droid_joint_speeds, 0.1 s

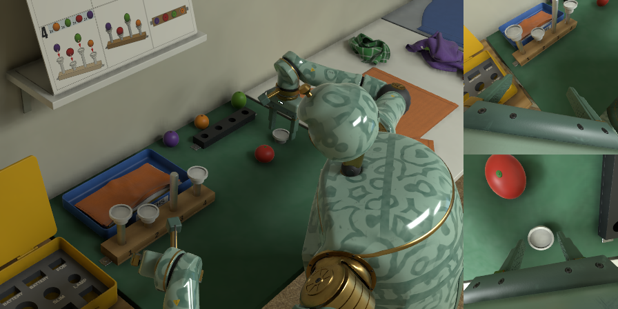R joints 138 111 -118 107 -139 118 -103, 336 -579 37, -1 0 -100, 88 -47 -1, 64. L joints 60 55 -38 136 99 -80 7, 469 121 133, 34 -65 -68, -94 -22 -26, 110. Torso joints 186. Base. Camera 172 1055 1172, 15 -78 -60, -97 -24 7

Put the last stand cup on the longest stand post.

[0.01, 0.00, -0.13, -0.02, 0.05, -0.17, 0.09, 0.42, 0.00, 0.00, 0.00, 0.00, 0.00, 0.00, 0.00, 0.00, 0.000, 0.000, 0.000, 0.00]
